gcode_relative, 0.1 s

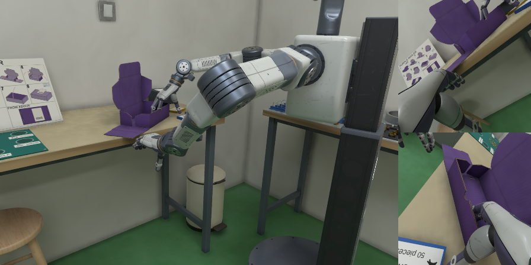R 666 106 842, -3 -10 -99, 38 92 -10, 96, tips 16 -12 123, 21 105 124, 3 112 124, -12 107 122, -28 104 102. L 492 393 767, 49 -11 -87, -85 19 -50, 94, tips 15 8 124, 21 -101 125, 4 -101 125, -13 -102 122, -28 -101 104. Camera -229 1095 1186, 56 -77 -31, -80 -59 3

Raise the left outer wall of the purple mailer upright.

T1 G91 G1 X0.0 Y0.0 Z0.0 A0.0 B0.0 C0.0 S90.8
T1 M100 (middle) 0.2 -1.2 0.1
T2 G91 G1 X0.0 Y0.0 Z0.0 A0.0 B0.0 C0.0 S93.4
